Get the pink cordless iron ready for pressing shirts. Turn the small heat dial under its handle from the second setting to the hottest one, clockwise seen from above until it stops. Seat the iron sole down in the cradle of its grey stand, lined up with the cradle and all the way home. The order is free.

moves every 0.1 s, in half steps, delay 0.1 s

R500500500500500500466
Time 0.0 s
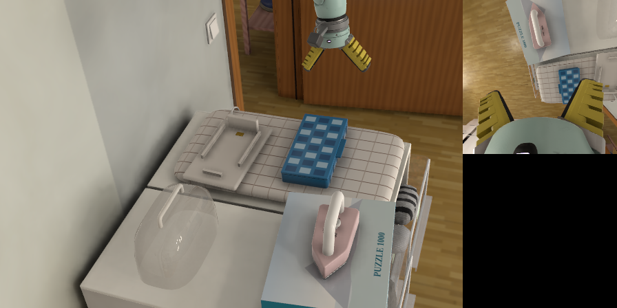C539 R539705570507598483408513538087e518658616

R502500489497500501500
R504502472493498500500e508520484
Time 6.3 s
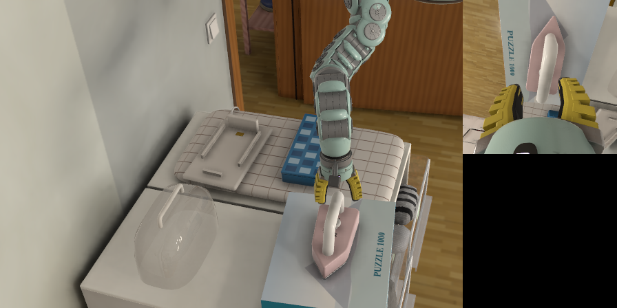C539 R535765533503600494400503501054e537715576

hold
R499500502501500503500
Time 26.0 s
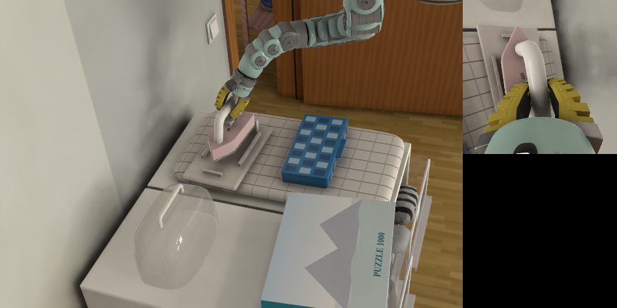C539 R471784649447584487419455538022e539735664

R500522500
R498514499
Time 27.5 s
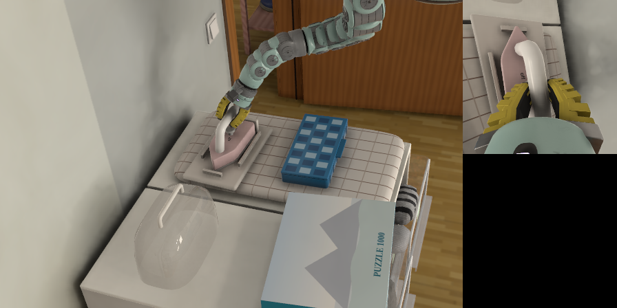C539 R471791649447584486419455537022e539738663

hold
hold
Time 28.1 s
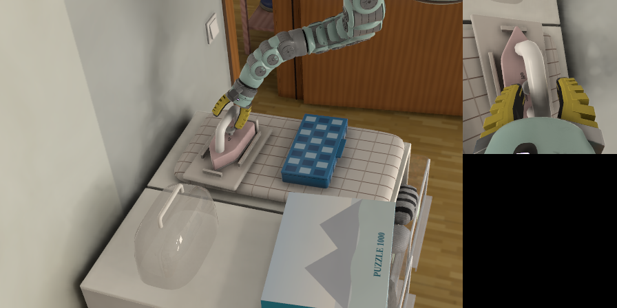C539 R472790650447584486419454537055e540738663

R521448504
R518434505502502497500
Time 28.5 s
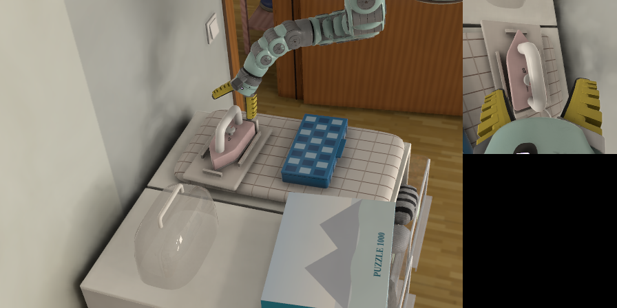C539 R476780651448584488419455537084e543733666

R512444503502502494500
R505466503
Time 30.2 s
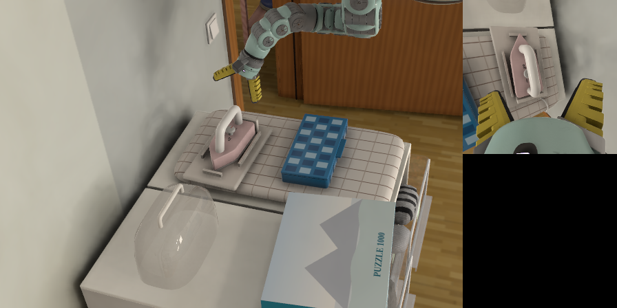C539 R479768651450586490418457538087e544727668

hold
hold
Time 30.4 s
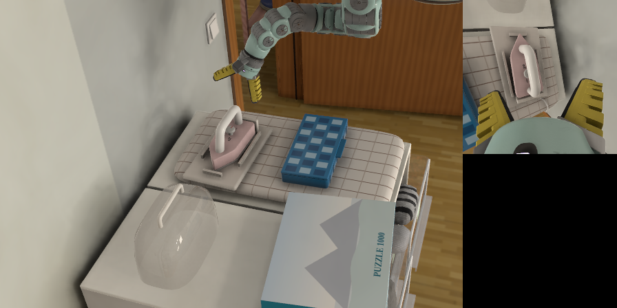C539 R479768651450586490418457538087e544727668

hold
hold
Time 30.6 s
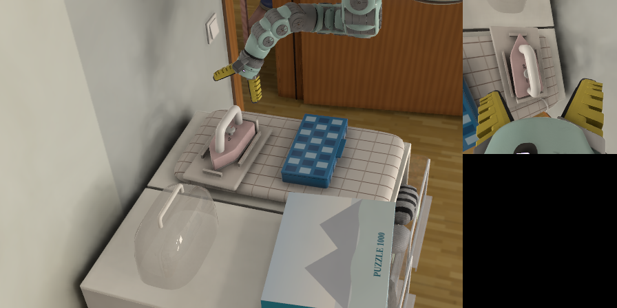C539 R479768651450586490418457538087e544727668

hold
hold
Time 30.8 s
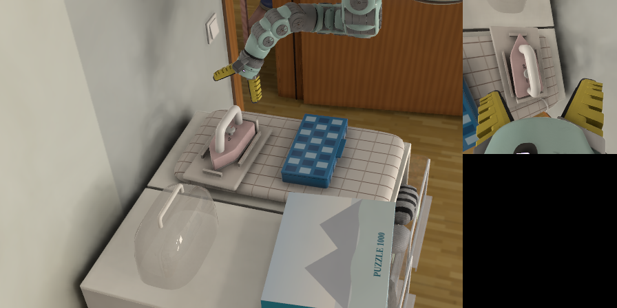C539 R479768651450586490418457538087e544727668

done
